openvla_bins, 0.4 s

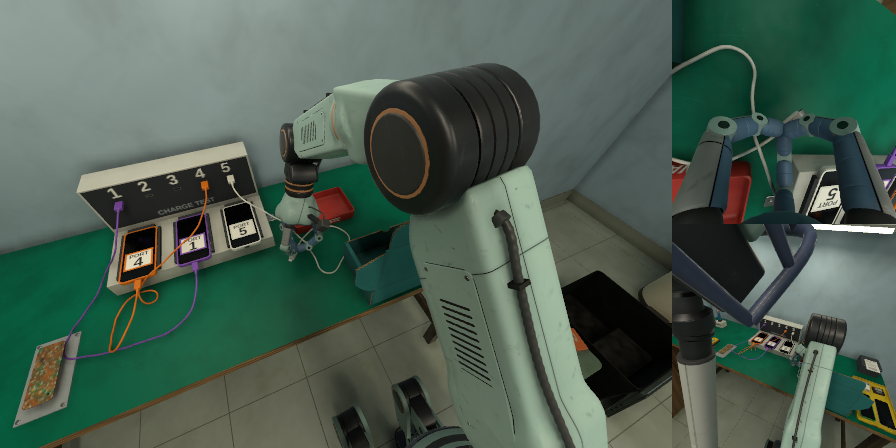R -96 64 645, -12 87 48, -98 -2 -21, 1, tips 0 -9 132, 6 4 130, -8 5 133. Base. Camera 558, 0 -67 -74

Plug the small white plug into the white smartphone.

129 123 124 128 128 128 1 128 128 128 128 128 128 128 128 128 128 128 128
